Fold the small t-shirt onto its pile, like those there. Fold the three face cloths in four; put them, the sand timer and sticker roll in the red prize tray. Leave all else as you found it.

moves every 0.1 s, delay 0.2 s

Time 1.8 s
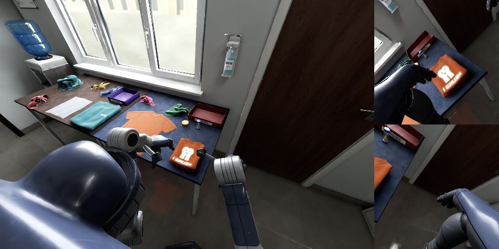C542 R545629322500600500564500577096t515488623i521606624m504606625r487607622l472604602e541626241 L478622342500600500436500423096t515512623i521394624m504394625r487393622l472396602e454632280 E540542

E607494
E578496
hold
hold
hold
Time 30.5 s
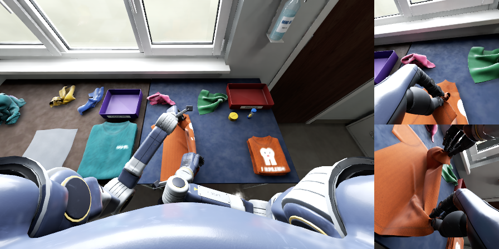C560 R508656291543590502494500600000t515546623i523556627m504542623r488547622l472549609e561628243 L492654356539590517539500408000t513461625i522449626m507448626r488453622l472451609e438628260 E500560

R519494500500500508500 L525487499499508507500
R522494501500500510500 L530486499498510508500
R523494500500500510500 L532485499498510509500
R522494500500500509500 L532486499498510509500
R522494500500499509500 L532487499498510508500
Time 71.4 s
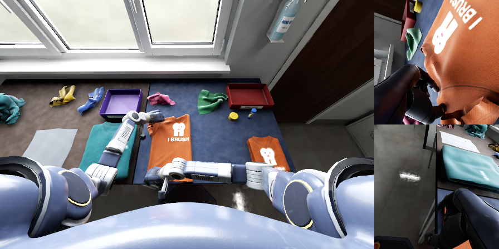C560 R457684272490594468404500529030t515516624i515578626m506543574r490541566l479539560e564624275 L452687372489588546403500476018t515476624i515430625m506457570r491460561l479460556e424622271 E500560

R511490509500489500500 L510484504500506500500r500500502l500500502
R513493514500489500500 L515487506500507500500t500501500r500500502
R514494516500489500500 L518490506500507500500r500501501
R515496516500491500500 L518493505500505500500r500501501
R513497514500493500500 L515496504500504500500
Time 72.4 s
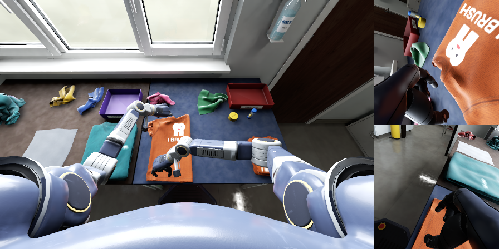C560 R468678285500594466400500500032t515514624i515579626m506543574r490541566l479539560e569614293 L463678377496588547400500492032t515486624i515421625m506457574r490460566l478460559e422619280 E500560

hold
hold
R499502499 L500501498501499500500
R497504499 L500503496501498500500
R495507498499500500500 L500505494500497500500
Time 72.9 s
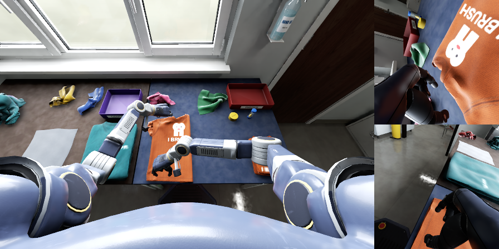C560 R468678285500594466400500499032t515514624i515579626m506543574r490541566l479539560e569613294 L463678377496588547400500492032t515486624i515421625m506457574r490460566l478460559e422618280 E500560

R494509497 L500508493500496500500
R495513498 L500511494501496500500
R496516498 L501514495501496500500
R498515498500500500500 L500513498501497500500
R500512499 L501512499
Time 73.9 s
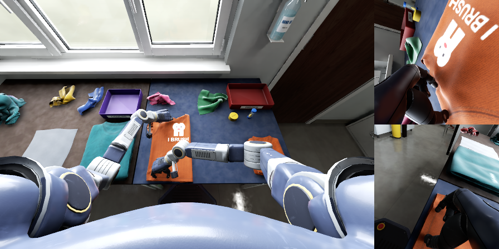C560 R465688284500594465400500499032t515514624i515579626m506543574r490541566l479539560e563616292 L463688374493587548401500484032t515486624i515421625m506457574r490460566l478460559e425621276 E500560

Rt500501500i499501500
hold
R502503499t500506500i499495500 Lt501495500i500505500
L501501499499500500500
R504504500501500499500i500495500 L502502499
R505504500t499505500i500494500 L503502499t501496500i500505500
R505504499t499504500 L504501499t501496500
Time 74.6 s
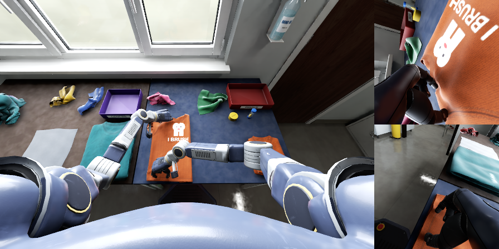C560 R465688284500594465400499499028t516517625i515577626m506543574r490541566l479539560e563616292 L463688374493588548401500484027t514483624i514424625m506457574r490460566l478460559e425621277 E500560

R505504499t499504500i500494500 L504501499i500505500
R505504499t499504500i500494500 L504501499t502496500i501505500
R505504499t499504500i500494500 L503501499t502496500i501505500
R506504499t499505500i500494500 L503501499t501496500i500505500
R506504499t499505500i499493500 L503502499t501496500i500504500
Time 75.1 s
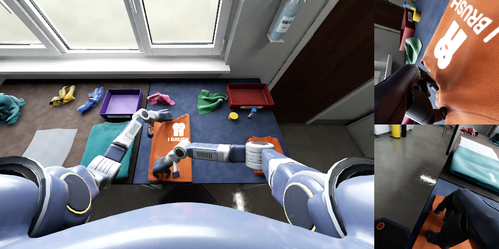C560 R466688284500594466400499500020t516522625i515572626m506543574r490541566l479539560e564616291 L465688375493588548401500484021t514480624i515430625m507457574r490460566l478460559e425621277 E500560

R505504499t499505500i500493500 L504502499t501496500i500505500
R505504499t499505500i500493500 L504502499t501495500i500505500
R506505499t499505500i500492500 L503502499i500505500
R506504499t499505500i500492500 L503502499t501495500i501505500
R505504499t499505499i500492499 L504502499t501495500i501505500
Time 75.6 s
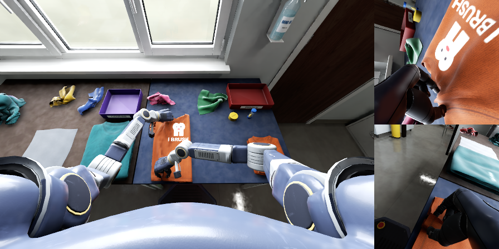C560 R468688285499594466400499500009t516529625i516564626m506543574r490541566l479539560e566616291 L466688375493588548401501484013t514475624i515436625m507457574r490460566l478460559e426621278 E500560

R505505499t499505500i500498499 L504502498t501495500i501505500
R505505499t500505500i500501499e501498503 L503502498t501495500i501505500
R504504499e500498503 Lt501495500i501505500
Rt499505500 Lt501495500i501505500
Rt499505500 Lt500495500i501506500
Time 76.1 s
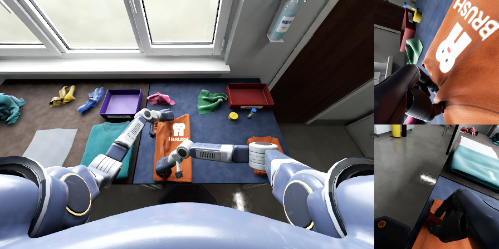C560 R469688285500594466400500500000t516537625i516558625m506544574r490541566l479539560e567616291 L468688375493588548401500484004t515469624i516443626m507457574r490460566l478460559e426621278 E500560

Rt499506499 Lt500494500i501506499
Rt499507499 Lt500494500i501507499
Rt499507499 Lt500493500i501507498
Lt500492499
Rt500511496i502490497 Lt501493498
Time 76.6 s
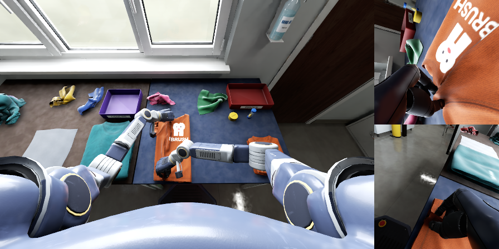C560 R469688285500594466400500500000t516541625i516560625m506544574r490541566l479539560e567616291 L468688375493588548401500484000t514464625i516446626m506457574r490460566l478460559e426621279 E500560

Rt502527486i505474488m500500497r500500497l500500498 Lt503475490i504523490m500500498r500499498l501500499
Rt505539475i508461477l501500497 Lt506461480i508537479m500500497r500500497l501500497
Rt505541473i508461475m500500497r500500497 Lt507454472i510544470m500500497
Ri508462476m500500497r500500497l501501497 Lm500500497r500500497
Rm500500497r500500497 Li510543470m500500497r500500497l501500498
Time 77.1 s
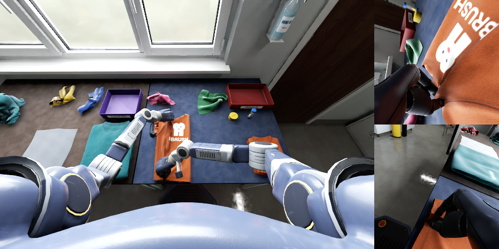C560 R469688285500594466400500500000t516543624i516558625m506544572r490540563l479539557e567616291 L468688375493588548401500484000t514463625i517448626m506457572r490460564l479460558e426621279 E500560

Rt505540474m500500497l500500498 Lt508455473m500500497l501500498
Ri508462476m500500497r500500497l500500498 Lt508455473m500500497r500500497l500500498
Rm500500497l500500498 Lm500500497l500500498
Rm500500497r500501497l500501498 Lm500500497r500499497l500500498
Rm500500497l500501498 Lm500500497l500499498
Rm500500497 Ll500499498
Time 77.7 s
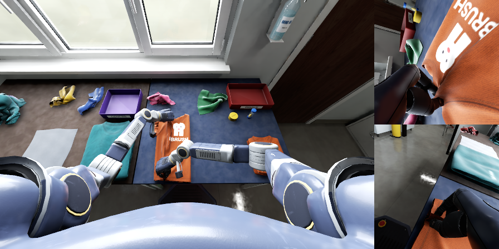C560 R469688285500594466400500500000t516544624i516558625m506544567r490540559l479540554e567616291 L468688375493588548401500484000t514462625i516448626m507457567r490460559l479460554e426621279 E500560

Rm500501498r500501499l500501499 Lm500499498r499499499
Rl500501499 Ll500499499
Rm500501499 Lm500499499r500499499l500499499
Rr499501499 Lm500499499r500499499
hold
Lr500499499
Lr500499499
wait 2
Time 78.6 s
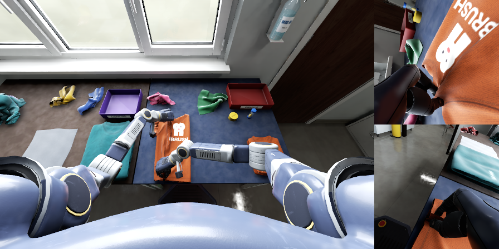C560 R469688285500594466400500500000t516544624i516558625m507545563r490542556l478542551e567616291 L468688375493588548401500484000t513462625i516448626m507455563r490457556l478458551e426621279 E500560

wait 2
R502499499 L500498499499500501500
R503494498 L500493500
R503487498 L501487502
R504480499 L503480502
R506475498500499500500 L505475501
R509472498 L507472502
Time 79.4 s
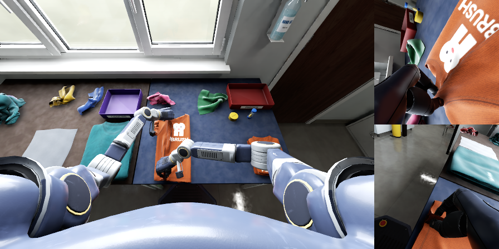C560 R470684284501594466400500499000t516544624i516558625m507545563r490542556l478542551e569615291 L468685375492588547401499484000t513462625i517448626m507455563r490457556l478458551e426621278 E500560

R511471498e515490507 L510473503e494494509
R513472499 L513474504e495493511
R516473499 L515475504
R519475498 L518476503
R521477498 L520477501
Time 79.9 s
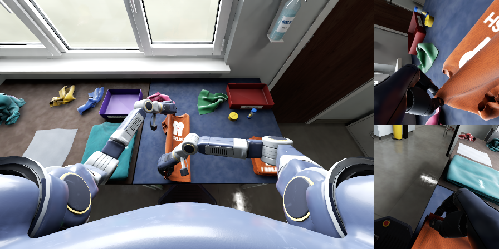C560 R476669284501594466400500499000t516544624i516558625m507545563r490542556l478542551e577611294 L473670377492588547401499484000t513462625i517448626m507455563r490457556l478458551e423619280 E500560

R522478498 L522479501
R524481499 L524481500
R526483499 L525484500
R527485499 L526486500
R528488499 L527488499
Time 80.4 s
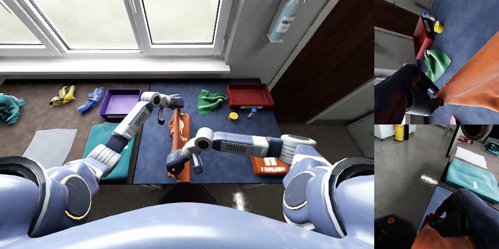C560 R488658284500594466400500499000t516544624i516558625m507545563r490542556l478542551e589605292 L485659378492588547401499484000t513462625i517448626m507455563r490457556l478458551e425617286 E500560

R529491499 L527491499
R529493499 L527493499
R526496499e520485489 L525496499
R521498499 L521497499
R516499499 L515498499
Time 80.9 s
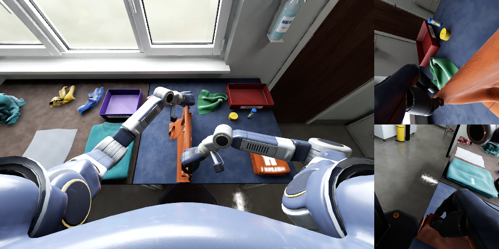C560 R504652284500594466400500499000t516544624i516558625m507545563r490542556l478542551e602598285 L500654378492588547401499484000t513462625i517448626m507455563r490457556l478458551e429614292 E500560

R511499499 L509499499
R505500499 L504500499
R501500499 L501500499
hold
hold
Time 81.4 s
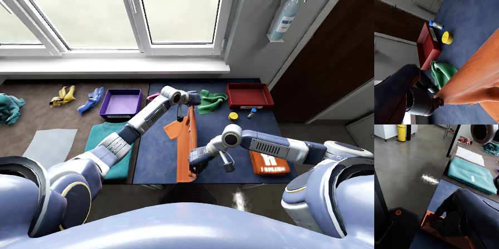C560 R510652284501594466400500499000t516544624i516558625m507545563r490542556l478542551e608593280 L506654379492588547401499484000t513462625i517448626m507455563r490457556l478458551e433613295 E500560

hold
hold
R499500499 L499499499
L498499499
hold
hold
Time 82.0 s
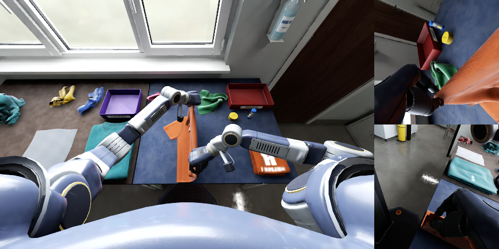C560 R510652284501594466400500499000t516544624i516558625m507545563r490542556l478542551e608593281 L506654378492588547401499484000t513462625i517448626m507455563r490457556l478458551e433613295 E500560

hold
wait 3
R497501499500500498500 L498500499500500499500
R495503499500500496500 L496502499500500497500i510544470
R493506499500500495500 L493503499500500495500
R490508498500500494500 L491505499500500493500
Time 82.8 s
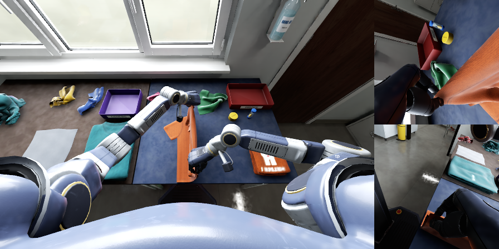C560 R509652284503594466400502499000t516544624i516558625m507545563r490542556l478542551e607593282 L505654378493588547401500484000t513461625i517448626m507455563r490457556l478458551e433613295 E500560

R486511498500500491500 L488507499500501491500
R484513499501500489500 L486510499500500490500
R482515499501500489500 L484511499501500489500
R481516498500501490500 L483513499501500489500
R481517499500501490500 L482514499500500489500
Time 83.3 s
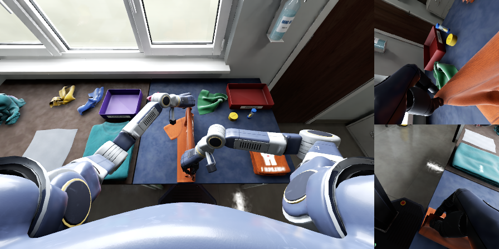C560 R504658284517592466402518499000t516544624i516558625m507545563r490542556l478542551e598596292 L500659378507588547403516484000t513461625i517447626m507455563r490457556l478458551e430617289 E500560

R480519499501500489500 L481516499500500489500
R478520498501500489500 L479519499500500489500
R476520498500500490500 L478520499500500490500
R475519499500500492500e458505513 L477519499501500491500
R474518499501500493500 L476518499501500492500
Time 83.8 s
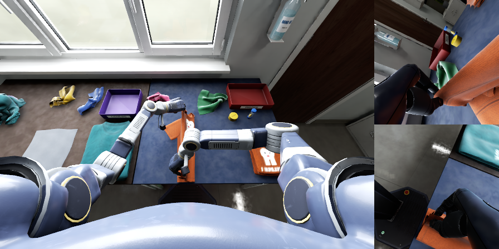C560 R493668284536587466407538499000t516544624i516558625m507545563r490542556l478542551e578602302 L490668378525585547408536484000t512461624i517447626m507455563r490457556l478458551e429621281 E500560

R474516499501500495500 L475517499500500494500
R474515499501500497500 L474516499500500496500t509457474
R474515499501500498500 L474515500i510545469
R474515498 L475515500
R477513498 L478513499500500500500
